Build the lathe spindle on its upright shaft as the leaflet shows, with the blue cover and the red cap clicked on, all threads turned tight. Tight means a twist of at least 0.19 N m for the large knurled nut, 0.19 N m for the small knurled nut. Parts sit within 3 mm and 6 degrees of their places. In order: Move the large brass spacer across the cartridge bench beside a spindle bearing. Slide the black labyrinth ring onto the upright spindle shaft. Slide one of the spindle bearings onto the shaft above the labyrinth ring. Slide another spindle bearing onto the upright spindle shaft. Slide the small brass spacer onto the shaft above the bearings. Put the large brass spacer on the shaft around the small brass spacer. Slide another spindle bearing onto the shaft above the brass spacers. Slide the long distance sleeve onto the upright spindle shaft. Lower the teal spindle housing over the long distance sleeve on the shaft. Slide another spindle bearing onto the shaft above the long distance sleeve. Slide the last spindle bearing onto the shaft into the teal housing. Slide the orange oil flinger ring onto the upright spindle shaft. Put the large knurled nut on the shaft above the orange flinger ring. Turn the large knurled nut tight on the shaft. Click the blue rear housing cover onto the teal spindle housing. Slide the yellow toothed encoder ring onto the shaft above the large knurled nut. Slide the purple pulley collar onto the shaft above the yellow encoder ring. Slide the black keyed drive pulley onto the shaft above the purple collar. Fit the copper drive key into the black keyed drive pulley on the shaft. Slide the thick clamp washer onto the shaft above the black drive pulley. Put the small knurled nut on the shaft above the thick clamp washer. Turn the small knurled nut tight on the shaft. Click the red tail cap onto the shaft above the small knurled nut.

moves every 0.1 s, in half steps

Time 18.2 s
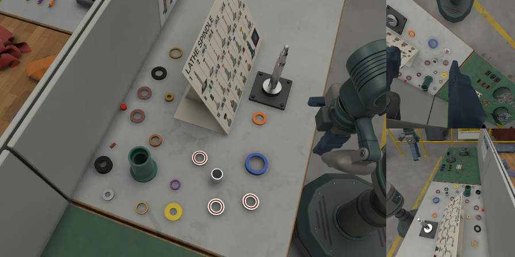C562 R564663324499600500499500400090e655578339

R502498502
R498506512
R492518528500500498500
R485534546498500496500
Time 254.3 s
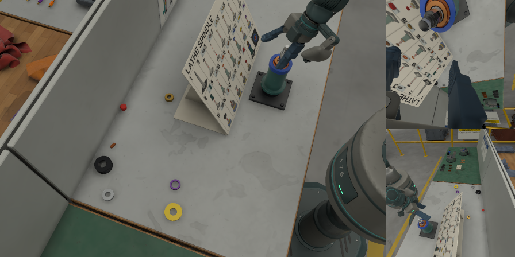C562 R562714415465592481544498410089e608574386

R426532419495488502500
R431536413496488500500
R435536411494488499500
R437538410493490501500
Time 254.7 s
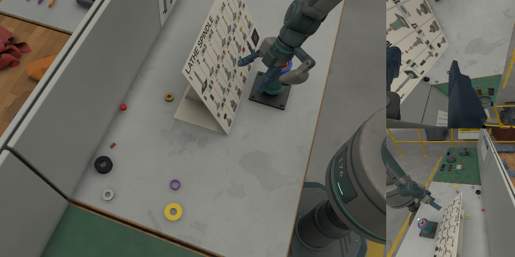C562 R546722397468591474552494415089e594579383

R438538409495490502477
R439538408495490502500
R441538407496490500500
R438538409495490501500
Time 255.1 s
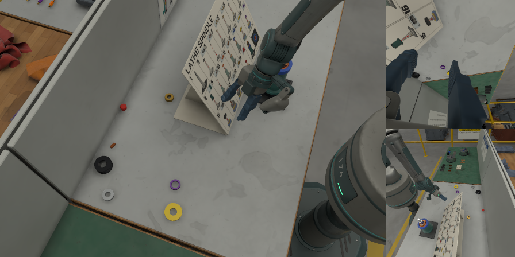C562 R532731378471590469558491419066e580585377

R438540410494490501500
R441542410494490501500
R440542410496490502500
R440544411496492502500
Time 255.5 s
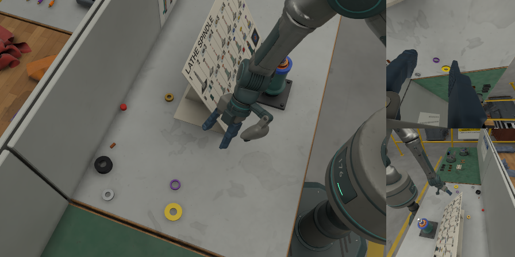C562 R518740358474589464565488425066e566594368

R441546410495492504500
R444546410495492504500
R444546411496492505500
R442548411496492505500
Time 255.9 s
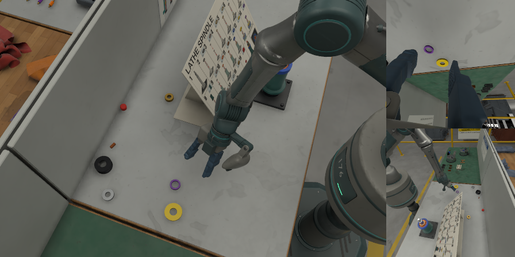C562 R505750339475588459569487429066e554605357

R443550411498492506500
R444550413496494507500
R445552417496494507500
R452552427498494506500
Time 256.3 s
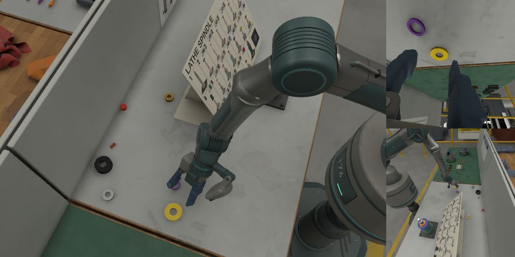C562 R492761320474586456574488434066e545618344

R463552440497496506500
R479548461
R491542480499500504500
R496524493
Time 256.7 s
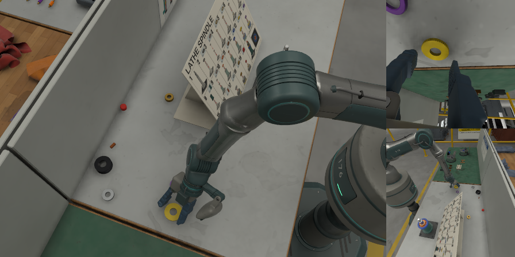C562 R487771311473585454576489435066e540629338

hold
hold
R504498501
hold
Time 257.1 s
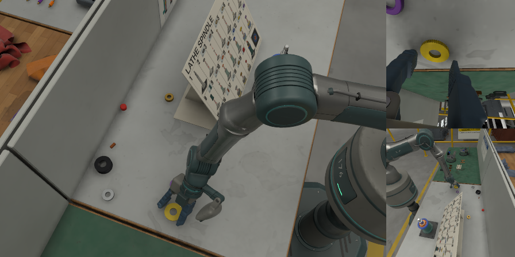C562 R486772310472585454576490435066e540631338

R497502506
R495508511
R497514509
R500516503
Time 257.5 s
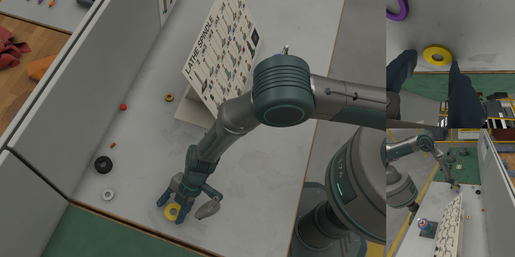C562 R485774312472585454576490435066e540633339

R503512500
hold
hold
R504506499500500500490
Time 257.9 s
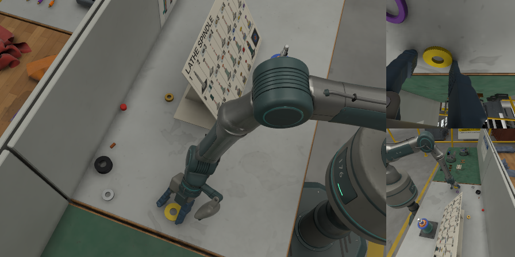C562 R485775312472584455576491435066e539634339

R504506499500500500490
R504506499500500497482
hold
R508506494
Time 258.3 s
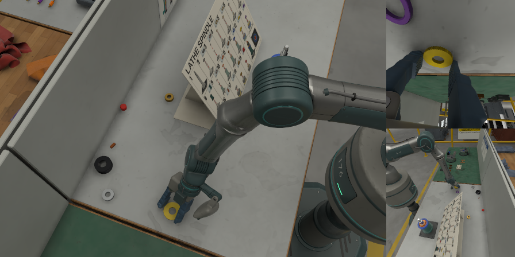C562 R484775313471585455575491435057e539634339

hold
hold
hold
R508484497
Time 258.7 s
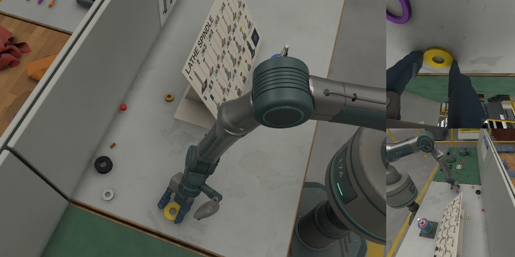C562 R485775313472585455575491435056e539634339

R513460501497498497500
R519438524
R534430549499498499500
R548432569497498497500
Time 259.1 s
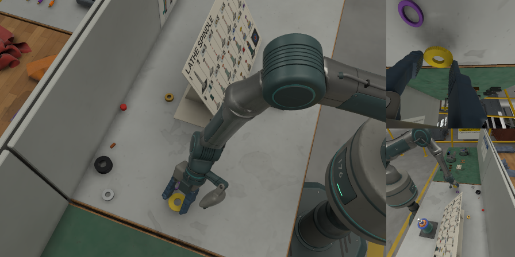C562 R490763319473585454576489436056e543623343

R557438580497498497500
R560440585497498497500
R562440586498498496500
R562442586
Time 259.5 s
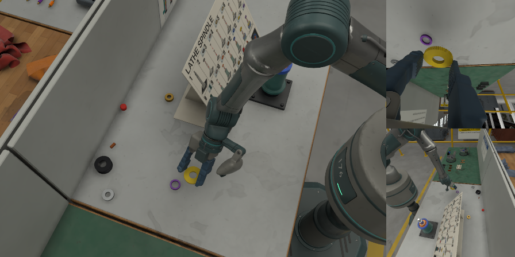C562 R503750338475584452576486437056e551610357

R564444587500498497500
R565446585499496499500
R565446585
R566446584
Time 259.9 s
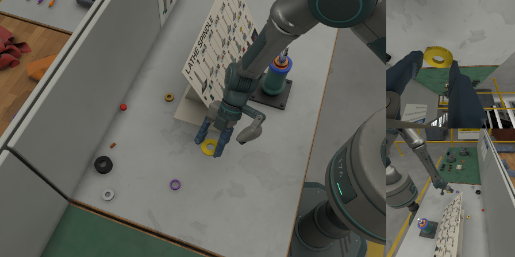C562 R516739357476584451577486438056e563599370

R566446584500500500500
R566448584
R568448586
R568446583500500500500
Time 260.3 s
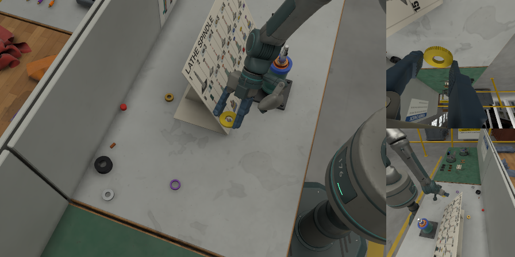C562 R531728375476583451577486438056e577590380

R568446583501500501500
R570448584
R569450584501500501500
R570450583501500501500
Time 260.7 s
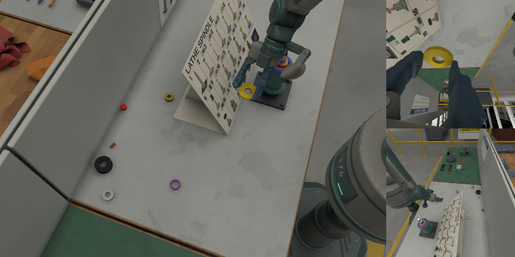C562 R545717393474583451577487438056e592584387

R570450583
R573452583503500500500
R574454584504502501500
R576460586
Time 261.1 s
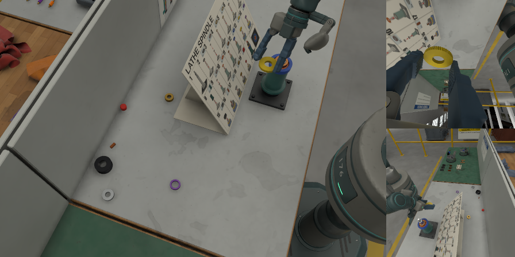C562 R561708412473584453576489436056e605580391

R574466585
R569480578503502500500
R561494567
R542512546
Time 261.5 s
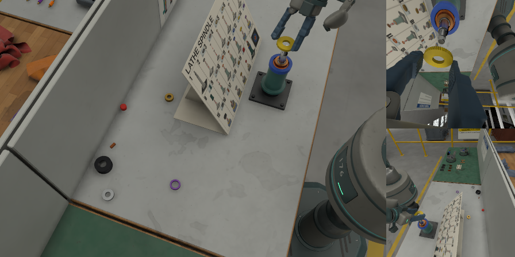C562 R574705426472584454576490436056e614581397

R526524525
R513520510
R504506501503500500500
hold
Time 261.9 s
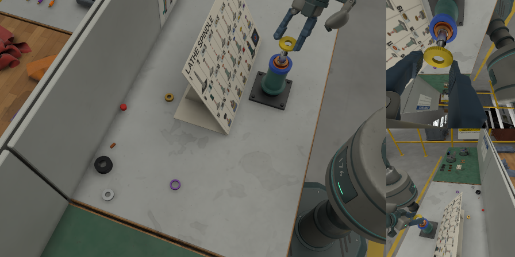C562 R577709430473585454576490436056e615583400

hold
R503508500
R501522501
R500530500
